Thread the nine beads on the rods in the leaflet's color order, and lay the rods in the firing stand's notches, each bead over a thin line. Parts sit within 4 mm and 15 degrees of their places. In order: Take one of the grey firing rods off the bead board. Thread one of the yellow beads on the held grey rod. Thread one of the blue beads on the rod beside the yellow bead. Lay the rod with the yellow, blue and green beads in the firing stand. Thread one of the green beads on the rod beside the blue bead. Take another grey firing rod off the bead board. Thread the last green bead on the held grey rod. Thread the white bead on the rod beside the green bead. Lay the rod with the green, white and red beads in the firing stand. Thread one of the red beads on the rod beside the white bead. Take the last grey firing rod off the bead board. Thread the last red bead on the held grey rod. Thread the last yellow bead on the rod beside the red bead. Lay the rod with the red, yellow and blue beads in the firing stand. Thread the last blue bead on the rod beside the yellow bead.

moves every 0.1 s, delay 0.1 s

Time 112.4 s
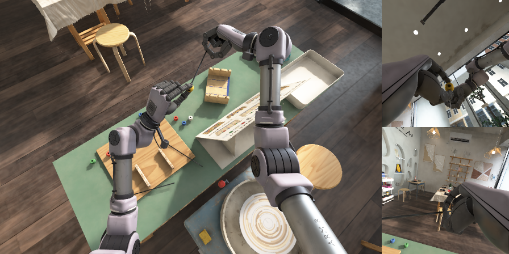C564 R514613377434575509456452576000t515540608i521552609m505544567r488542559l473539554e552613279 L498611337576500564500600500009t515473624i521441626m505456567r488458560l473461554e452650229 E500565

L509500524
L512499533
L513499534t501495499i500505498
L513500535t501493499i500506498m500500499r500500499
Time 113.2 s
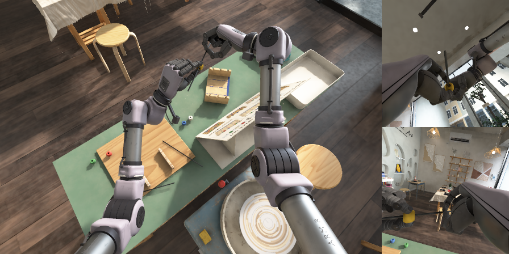C564 R514613377434575509456452576000t515540608i521552609m505544567r488542559l473539554e552613279 L507611360577499564500600501009t515472624i521441626m505455565r488458558l472461553e455639253 E500565

L509500524t501490498i499509497m500500498r500500499
L505500514t502491498i500507498r500500499
L502500505t502495499i500504499
Lt502496499m500500502r500500501l500501501
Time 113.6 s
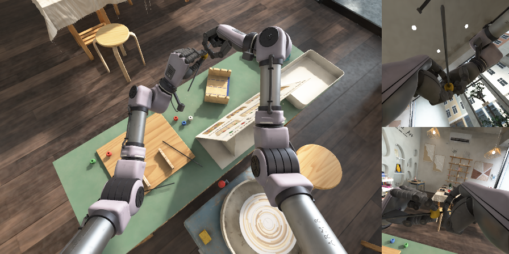C564 R514612377434575509456452576000t515540608i521552609m505544567r488542559l473539554e552613279 L510610371577500564500600500009t515472624i521441625m505455563r488457556l472460551e455631264 E500565

Lr500501502l500501502
Lt501497499i500504499
R500500500499500500500 L499500500t500499500i500501500m500500499r500500499l500499500
Lt499500500i500499500m500500498l500499498
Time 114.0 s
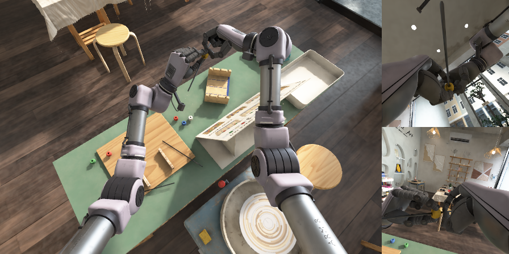C564 R514613377434575509456452576000t515540608i521552609m505544567r488542559l473539554e552613279 L510611371577501564499600500009t515473624i521441626m505455565r488458558l472461553e455631263 E500565

R500500500499500501500 L499500501t500501500
Li500499500l500500499
L500501500t500501500i500499500
Lt500503500i500497500
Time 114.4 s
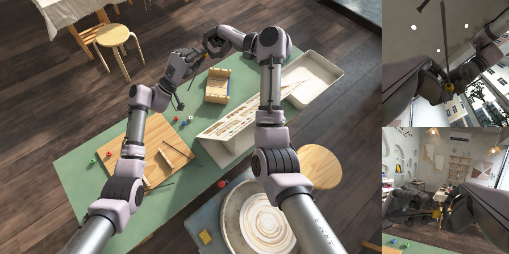C564 R514613377433574508456453576000t515540608i521552609m505544567r488542559l473539554e552613279 L510611371577501564499600500012t515474624i522440626m505455563r488458556l472460551e455630264 E500565

L499501500t500506500i501491500m500501503r500501503l500501503
L498501501t500509500i501488500m500501507r500501505l500501504
L496501502t500510500i501487500m500502507r500502506l500501504
L492501503t500511500i501488500m500500506r500501506l500501504
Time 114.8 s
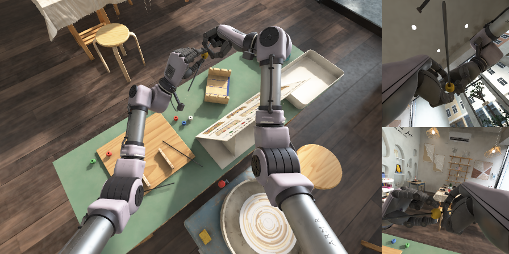C564 R514613377433574508456453576000t515540608i521552609m505544567r488542559l473539554e552613279 L510611371577501564499600500023t515481624i523430626m505457567r488459560l472461554e454630264 E500565

L481501505499500501500t500511500i501489500m500500505r500501505l500501504
L472503509497501502500t500507500i501492500l500501504
L471507515491501504500t500503500
L475512520485500506500t500499500l500501501
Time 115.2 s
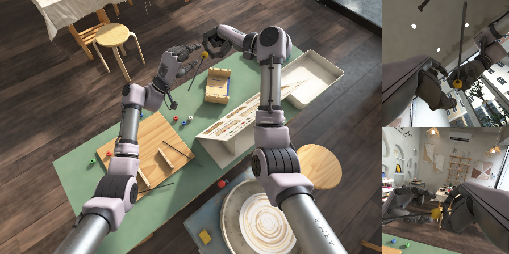C564 R514613377433574508456453576000t515540608i521552609m505544567r488542559l473539554e552613279 L503612373577503564498600498039t515492624i524418626m505457573r489460565l473462558e450630265 E500565

L478513522481498507500m500500501
L478512522481496506500
L474511522482494505500
L470512520482492505500
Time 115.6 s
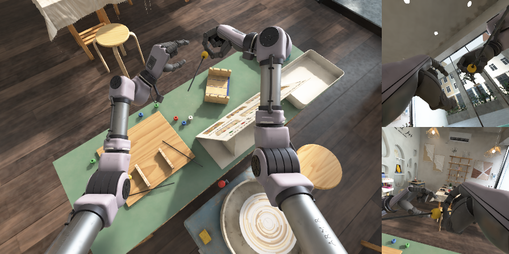C564 R514613377433574508456453576000t515540608i521552609m505544567r488542559l473539554e552613279 L491619383574527561489595471039t515491624i524417626m505457574r489460566l473463559e445627268 E500565

L466515515481492506500
L464518511481492506500
L464523505482493506500
L465527500482494506500
